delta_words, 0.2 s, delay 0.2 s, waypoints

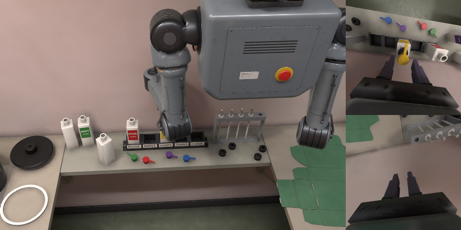R 504 969 1192, -4 89 45, -100 -1 -6, 24. L -27 1076 1153, 0 100 0, -100 0 -2, 46. Base. Camera 1336, 1 70 71, 100 -1 0

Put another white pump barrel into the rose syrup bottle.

R right 7 down 1 away 3 tipaway 0 L right 83 up 27 away 4 ccw 1 close 16 B500500500
